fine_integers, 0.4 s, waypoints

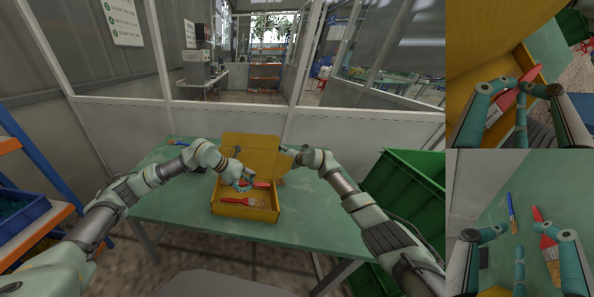R 784 -145 95, 71 44 -55, -46 -29 -84, 48, tips 0 -31 147, 28 17 147, -28 16 146. L 547 -7 130, 26 -67 -70, -2 -73 69, 8, tips 0 7 142, 14 -5 145, -14 -4 145. Base. Camera 115 17 559, 83 16 -54, 19 -98 0
78428,-14531,9521,-19324,10699,-5779,4796,0,-3148,14654,2783,1650,14663,-2789,1591,14630,54698,-669,12970,23621,961,3255,779,0,685,14177,1395,-471,14453,-1351,-407,14456,0,0,0

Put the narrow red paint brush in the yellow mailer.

79441,-14551,6175,-19169,10811,-5900,4796,0,-3157,14652,2851,1704,14640,-2840,1654,14679,55270,-907,8985,23629,957,3257,0,0,620,14169,-752,-115,13303,847,-203,13258,-1,-1,0
